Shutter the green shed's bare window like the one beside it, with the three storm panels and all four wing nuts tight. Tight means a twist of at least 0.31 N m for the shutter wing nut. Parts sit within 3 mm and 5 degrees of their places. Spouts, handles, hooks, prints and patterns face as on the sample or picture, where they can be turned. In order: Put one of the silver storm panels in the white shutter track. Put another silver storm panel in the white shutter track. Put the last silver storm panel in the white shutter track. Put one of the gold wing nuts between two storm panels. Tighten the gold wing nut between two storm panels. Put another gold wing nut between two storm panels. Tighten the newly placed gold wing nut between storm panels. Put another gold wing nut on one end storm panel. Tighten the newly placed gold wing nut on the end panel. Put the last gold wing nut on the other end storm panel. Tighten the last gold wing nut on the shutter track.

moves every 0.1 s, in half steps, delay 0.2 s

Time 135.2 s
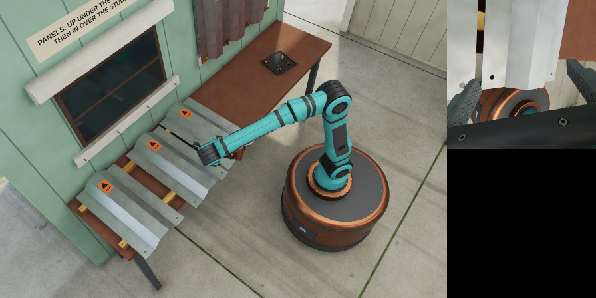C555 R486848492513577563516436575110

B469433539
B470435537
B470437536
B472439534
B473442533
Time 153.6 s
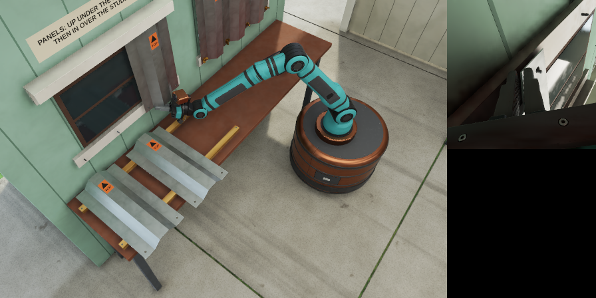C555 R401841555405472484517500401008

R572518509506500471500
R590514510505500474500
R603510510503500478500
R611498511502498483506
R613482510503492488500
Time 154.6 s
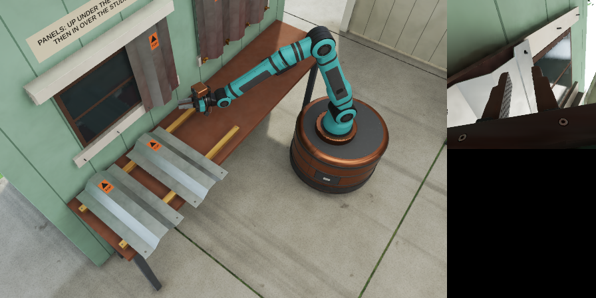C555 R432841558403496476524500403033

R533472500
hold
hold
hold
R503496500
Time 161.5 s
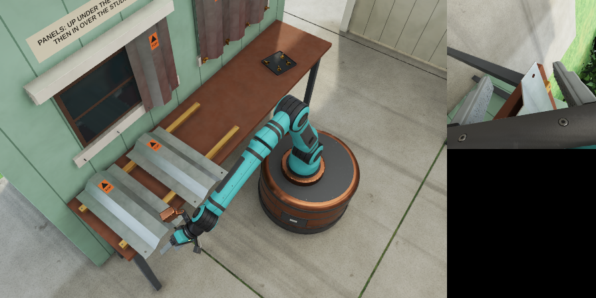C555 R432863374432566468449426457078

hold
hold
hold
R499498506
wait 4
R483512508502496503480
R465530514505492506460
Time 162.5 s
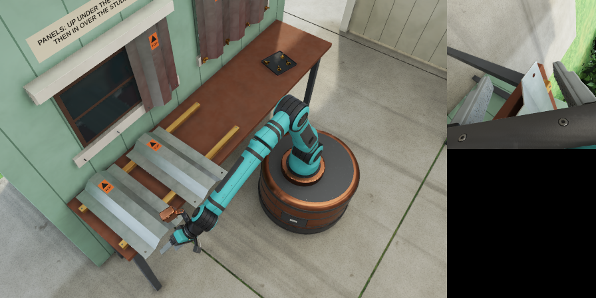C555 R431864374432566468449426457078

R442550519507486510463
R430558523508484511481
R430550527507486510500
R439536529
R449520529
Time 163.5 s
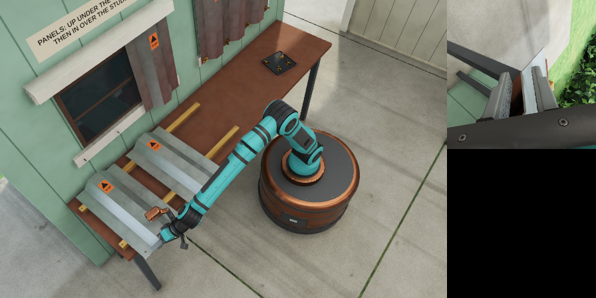C555 R414875381431563465458426448026

R500496503500500500473
hold
hold
R501496502500498500500
hold
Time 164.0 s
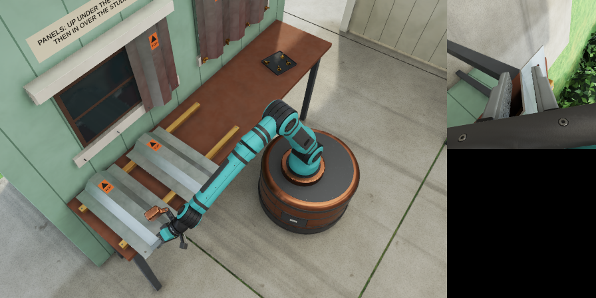C555 R414875381431563466458426448020

hold
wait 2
R520496487
R541498471
R567500449501498502500
R586504435502500503500
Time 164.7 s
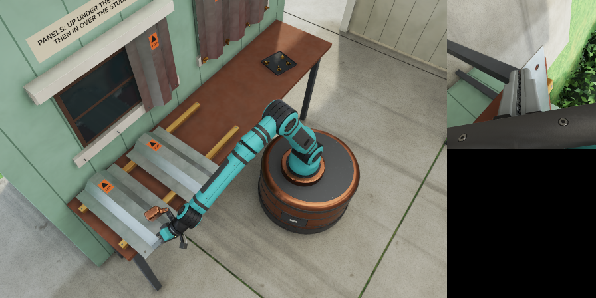C555 R414875381430563466458426448002

R596520428509500508500
R591538431513500518500
R575562443521498524500
R556578458526496531500
R529588478529496536500
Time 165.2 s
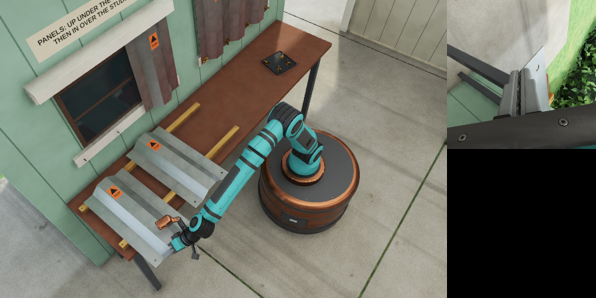C555 R427877371427561469461426446002

R509596496532496539500
R492594509532496539500
R480590517532496539500
R474582522532496539500
R471574524532496539500
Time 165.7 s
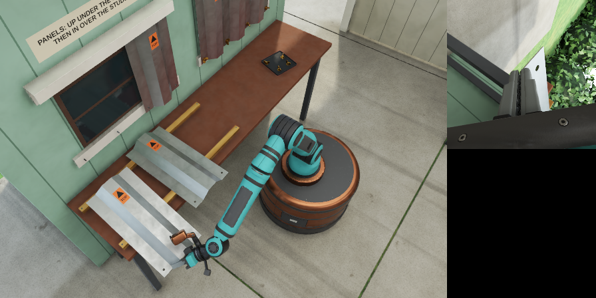C555 R433894367414547479478430432002

R466566525533496537500
R464562529535496539500
R458560531535496539500
R457556535535496539500
R452550536535496536500
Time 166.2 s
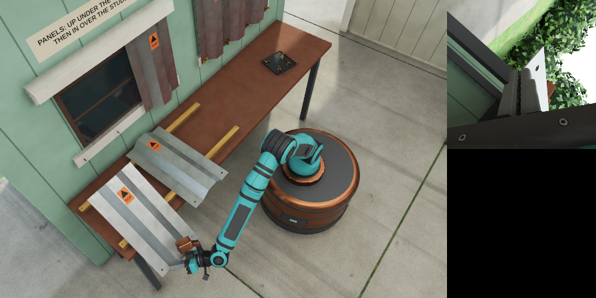C555 R427908371404526487495443418002

R449544539535496536500
R446540541535496536500
R444532545535496536500
R441518547535498536500
R437498550535498536500
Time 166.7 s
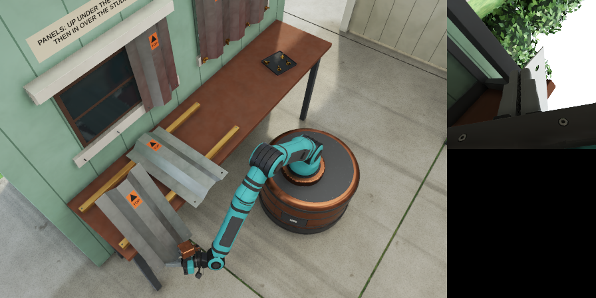C555 R418919378400498491510465407002

R436460548534498535500
R439420546533498530500
R452378536528498524500
R471352524522498519500
R498340504515500514500
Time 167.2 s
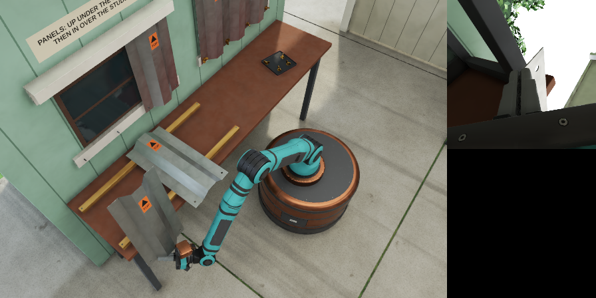C555 R407916387404476488516488402002

R518340491510500513500
R530340483
R528340484
R521340492
R514336499
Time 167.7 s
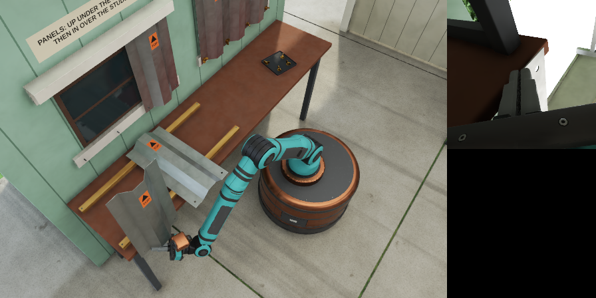C555 R407888387406469485517497401002

R510334507
R504336512
R498340524
R492338539
R483352563
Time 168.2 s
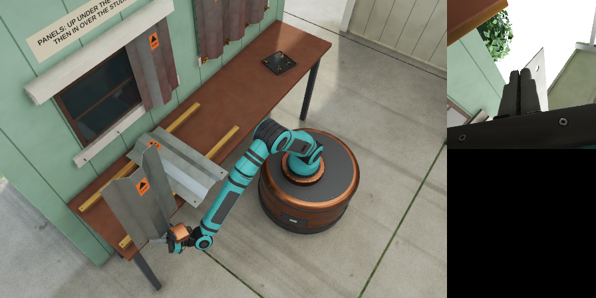C555 R409859387406471485517497401002

R469374586
R456406611
R448432627
R445456639
R440476643
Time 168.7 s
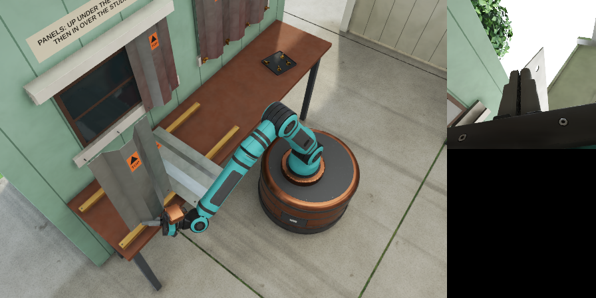C555 R405837398406470484517498402002

R436494641
R433496641
R431500635
R426510624500502503500
R415526609
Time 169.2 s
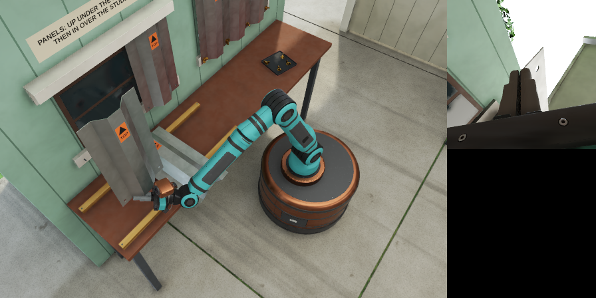C555 R394832424406471484518497402002

R409532599502500489500
R411528592500502493500
R414532582496502501500
R413540571498502494500
R417538565499500486500
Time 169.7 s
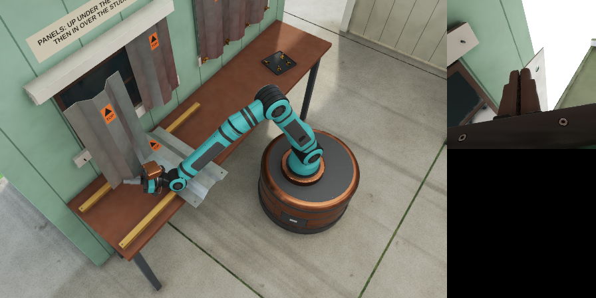C555 R377837447406470486517494402002

R430522560497502492500
R438518554494502499500
R444522542496502495500
R449516536499500486500
R464498532500500493500
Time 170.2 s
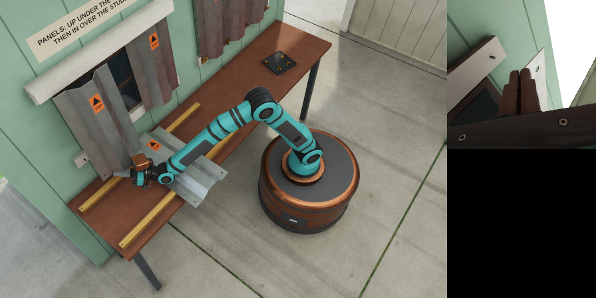C555 R363844458405473487516489402002

R476494525498502504500
R481502514
hold
R497494502
hold
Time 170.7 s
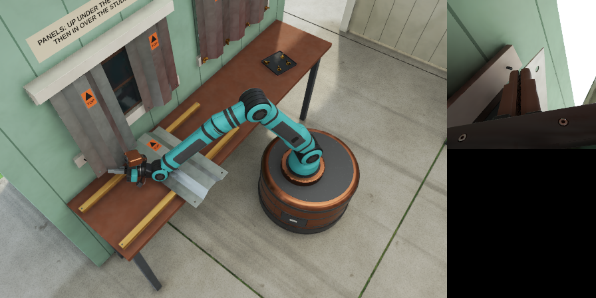C555 R355846464404477488516485402002

hold
R489484506509500496500
R477472512512500496500
R464464522516500498500
R458460527517500502500
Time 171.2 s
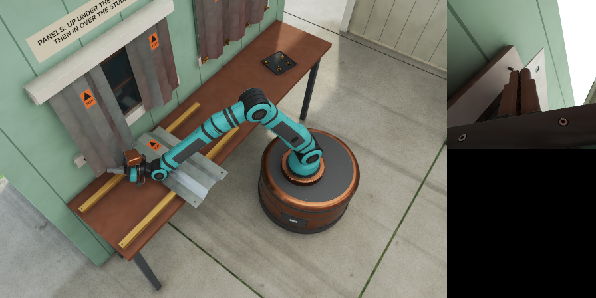C555 R354846464403478488516486402002

R453464533516502505500
R451468537514502509500
R455478537513500510500
R460486533510500510500
R472492523509500508500
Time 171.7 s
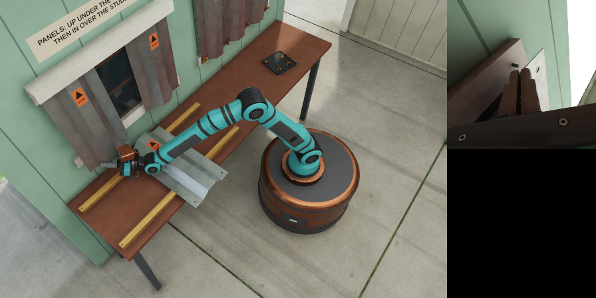C555 R347841469404477486516494401002

hold
hold
hold
R503492500
hold
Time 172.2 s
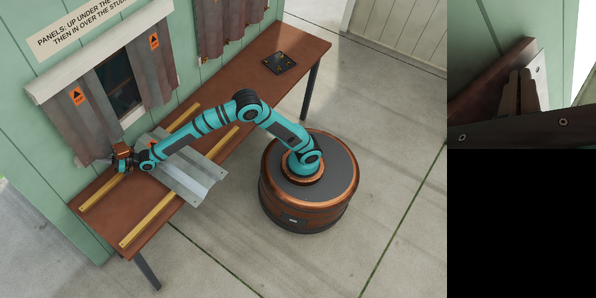C555 R341840474405473485516499401002

hold
R502494499504500499500
R500494500
R497492502502498503500
R494492505500498507500
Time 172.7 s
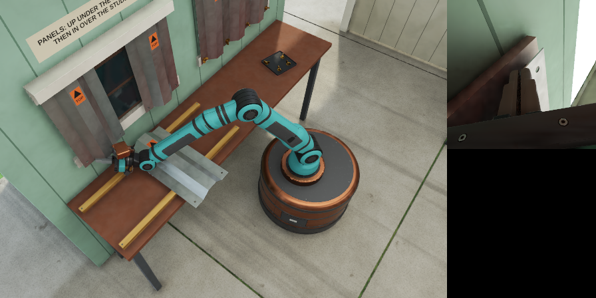C555 R341840474405473485516499401002

R492494506
R490494507502500503500
R490494507506500501500
R490494507
R492498506507500502500
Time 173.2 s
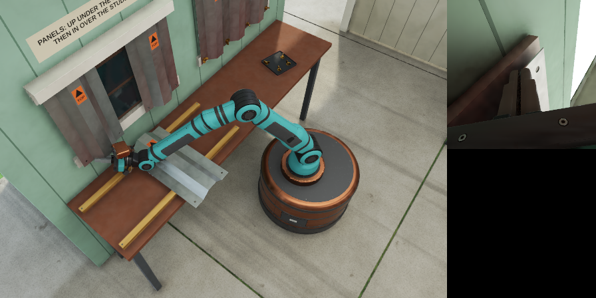C555 R340840475406470484517499401002

R495498506
hold
hold
hold
hold
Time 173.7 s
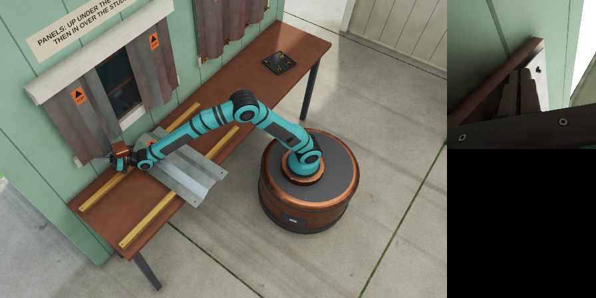C555 R338841476406469484517501401002

hold
hold
R504494495
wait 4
R503498498501500502510
R502498499501500502507
R502498499
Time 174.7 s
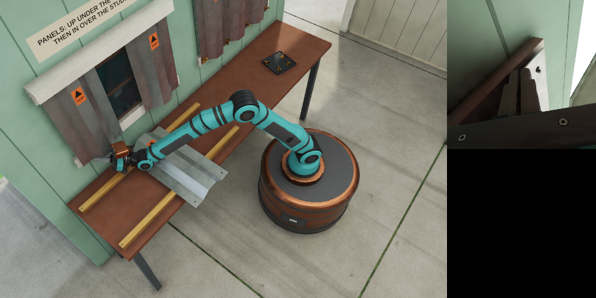C555 R338841476406470484516501401002

hold
R503502500501500494500
R504510499502498486500
R514516499503498478500
R531520502504498475500
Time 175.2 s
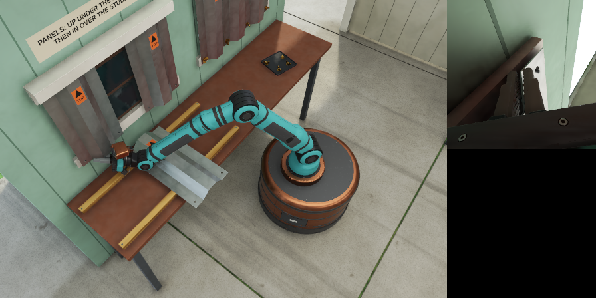C555 R338841476406469484516501401008

R552518506504500472500
R572518509504500472500
R588514511504500472500
R601510511503500478500
R608500511504498482506
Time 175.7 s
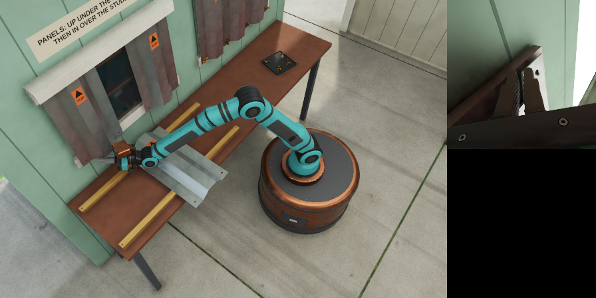C555 R344844476403484483517501401008

R613484510503492488500
R610462510503486490513
R606440508501478492500
R593432507502474493506
R576436505501476494500
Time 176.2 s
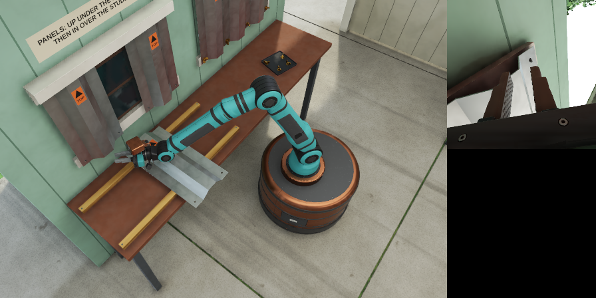C555 R364844478402496480520501402027

R554454505502482496500
R533472500
hold
hold
hold
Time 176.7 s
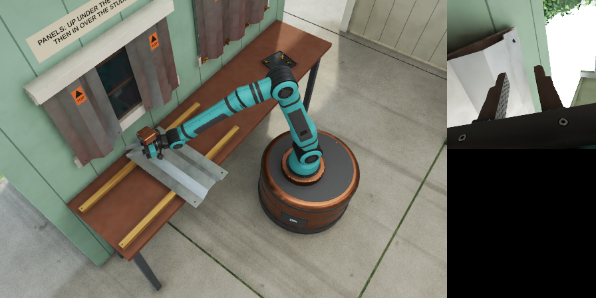C555 R378834479406499467533500406033

hold
hold
hold
R501496502
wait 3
R512488499497500500500
R524478499496502501503
R550458497493504500500
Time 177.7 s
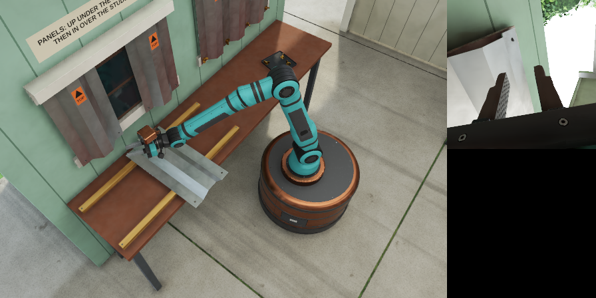C555 R378833480406499466534501406033

R576440498488506501500
R604424499483508500500
R627416499477510500504
R645416503476512498500
R655420506472514496503
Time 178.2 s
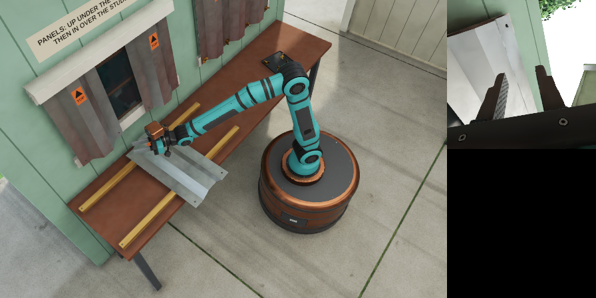C555 R390825479405497470531494405040

R663432510471514494500
R668444513468514491503
R672462515466512488500
R673478517462512483505
R672500513458512477500
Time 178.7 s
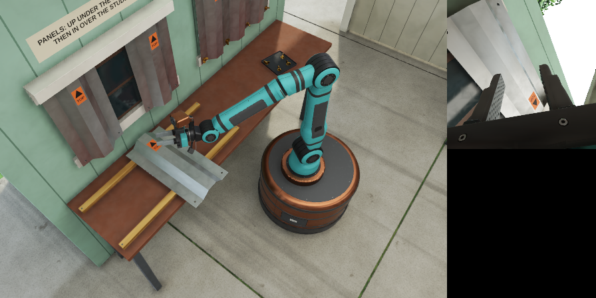C555 R419811481402495479522475406046

R668522503454512472505
R649546485451510465500
R623564464447508457505
R597580439448506451500
R581588419447504447505
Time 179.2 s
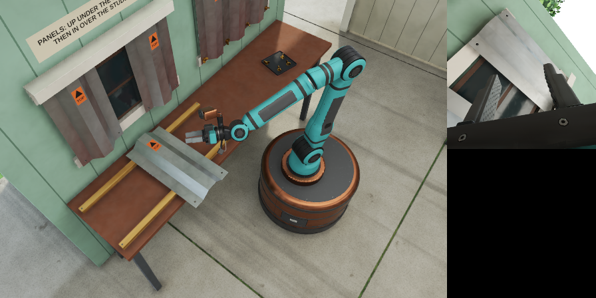C555 R451813481401505487508446416061

R575596401451502445500
R574602389452500443505
R574610382457498443500
R572616376462496443503
R569622375468496444500
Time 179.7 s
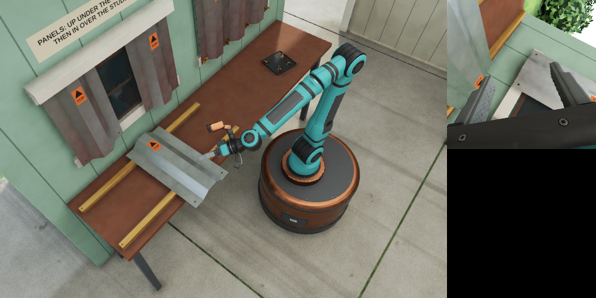C555 R466831464407533483484423439071

R563622377473496448500
R555618391478496451500
R546604405481498459503
R535582431489498468500
R525558451493498478500
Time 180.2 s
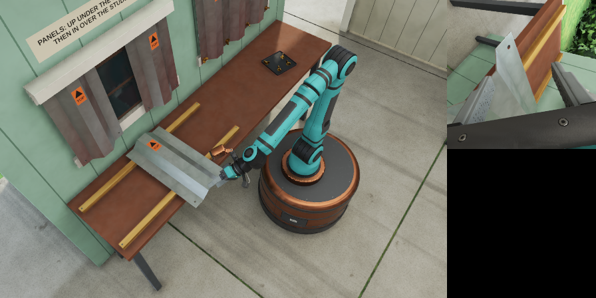C555 R478854442424558472458422454077

R515532474
R508516487
R505504496499500498500
hold
R501498502
